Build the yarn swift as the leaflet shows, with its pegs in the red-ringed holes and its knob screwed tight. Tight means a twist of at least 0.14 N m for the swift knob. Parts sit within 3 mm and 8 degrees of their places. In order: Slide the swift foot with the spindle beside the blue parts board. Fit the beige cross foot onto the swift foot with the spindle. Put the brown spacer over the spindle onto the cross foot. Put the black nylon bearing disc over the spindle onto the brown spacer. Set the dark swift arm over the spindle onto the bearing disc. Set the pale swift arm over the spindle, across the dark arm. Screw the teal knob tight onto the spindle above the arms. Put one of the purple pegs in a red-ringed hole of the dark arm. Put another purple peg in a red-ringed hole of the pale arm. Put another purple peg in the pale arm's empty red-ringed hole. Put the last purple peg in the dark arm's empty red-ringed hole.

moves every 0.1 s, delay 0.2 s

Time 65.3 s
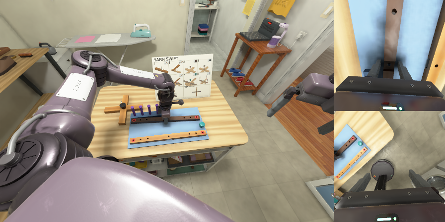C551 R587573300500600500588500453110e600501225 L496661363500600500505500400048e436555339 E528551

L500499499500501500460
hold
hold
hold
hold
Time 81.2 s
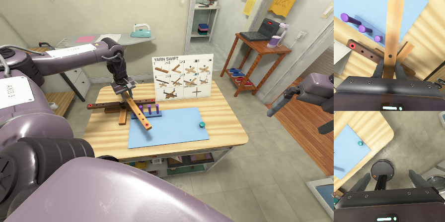C551 R587573300500600500588500453110e600501225 L440630380500600500416500446030e400545320 E528551

L482504515500518500500
L482505515500518500500
L480505516501517500500
L479506517501515500500
L484510513500509500500
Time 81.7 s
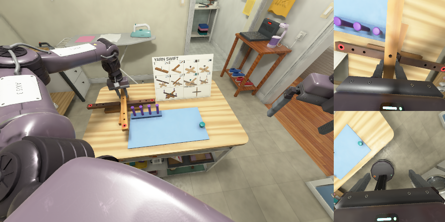C551 R587573300500600500588500453110e600501225 L431634389500600499403500475030e404545323 E528551

L491512508
L496508503
L499501499
hold
hold
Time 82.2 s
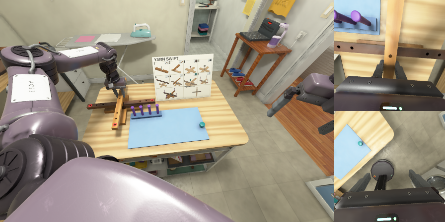C551 R587573300500600500588500453110e600501225 L423640395500600500401500489030e408546326 E528551

hold
hold
hold
L501498497
hold
hold
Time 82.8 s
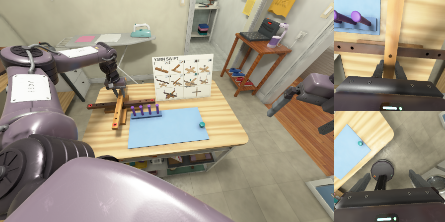C551 R587573300500600500588500453110e600501225 L423639395500600500401500489030e408546326 E528551

hold
hold
L500499499
L500502498
L500503498
L500503498
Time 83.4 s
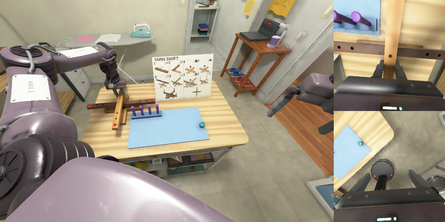C551 R587573300500600500588500453110e600501225 L423640395500600500401500489030e407546326 E528551

L500504498
L500504498
L500503498
L501503498
L501504498
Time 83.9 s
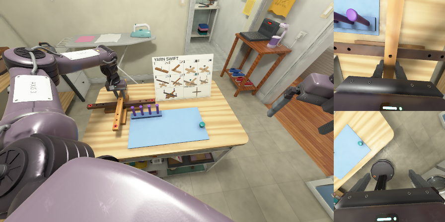C551 R587573300500600500588500453110e600501225 L423643395500600500401500489030e408547326 E528551

L501504498
L500503498e506505504
L500503498e504507503
L500503498e504507503
hold
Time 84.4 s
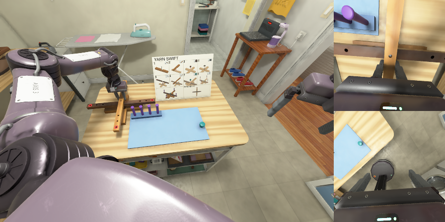C551 R587572300500600500588500453110e600501225 L423645395500600500401500489030e408548327 E528551

L500500498
L501499498
hold
hold
hold
L500499498
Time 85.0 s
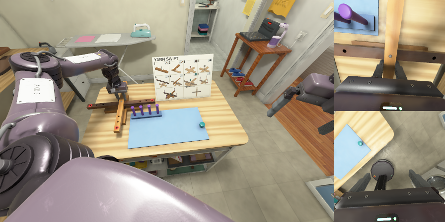C551 R587573300500600500588500453110e600501225 L423647395500600500401500489030e408551327 E528551

hold
hold
hold
L500499498
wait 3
L501499499
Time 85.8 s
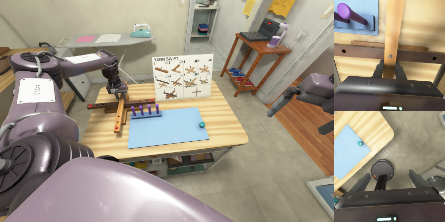C551 R587573300500600500588500453110e600501225 L423647395500600500401500489030e408551327 E528551

hold
L500499498
L500500498
L501501498
L501502498
L501502498
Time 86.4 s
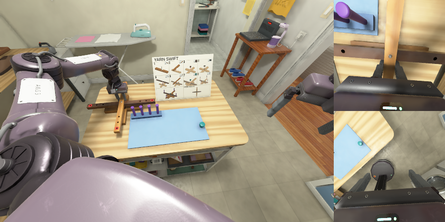C551 R587573300500600500588500453110e600501225 L423648395500600500401500489030e408551327 E528551

L500502499
hold
hold
L501499498500500500513
hold
hold
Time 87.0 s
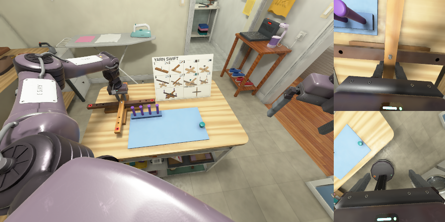C551 R587573300500600500588500453110e600501225 L423650395500600500401500489030e409552327 E528551

hold
hold
hold
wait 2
L500487498
L501475498500499501509
